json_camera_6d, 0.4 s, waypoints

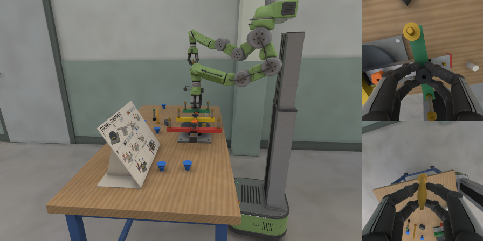R 108 -507 2051, 2 94 33, 95 9 -31, 11, tips 19 -13 147, 18 13 147, -18 6 144, -18 -5 144. L 106 -93 1574, 3 94 33, 33 -32 89, 7, tips 22 11 143, 18 -11 144, -18 -10 144, -18 16 145. Base. Camera 572, -2 -94 -33
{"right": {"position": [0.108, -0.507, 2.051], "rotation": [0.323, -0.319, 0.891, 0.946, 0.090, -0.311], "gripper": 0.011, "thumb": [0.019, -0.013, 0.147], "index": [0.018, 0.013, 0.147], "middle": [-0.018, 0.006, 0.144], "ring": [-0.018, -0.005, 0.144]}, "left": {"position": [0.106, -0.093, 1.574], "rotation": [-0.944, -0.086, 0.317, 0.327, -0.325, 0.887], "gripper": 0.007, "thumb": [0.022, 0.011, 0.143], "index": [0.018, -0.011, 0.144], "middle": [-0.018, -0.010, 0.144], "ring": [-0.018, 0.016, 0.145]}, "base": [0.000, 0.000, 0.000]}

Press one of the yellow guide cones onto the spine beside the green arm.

{"right": {"position": [0.107, -0.507, 2.051], "rotation": [0.323, -0.320, 0.891, 0.946, 0.090, -0.311], "gripper": 0.000, "thumb": [0.019, -0.004, 0.143], "index": [0.019, -0.002, 0.141], "middle": [-0.018, 0.000, 0.141], "ring": [-0.018, 0.001, 0.141]}, "left": {"position": [0.106, -0.095, 1.573], "rotation": [-0.719, -0.215, 0.661, 0.694, -0.253, 0.674], "gripper": 0.000, "thumb": [0.018, -0.005, 0.135], "index": [0.018, 0.018, 0.127], "middle": [-0.018, 0.017, 0.127], "ring": [-0.018, -0.017, 0.126]}, "base": [0.000, 0.000, -0.001]}
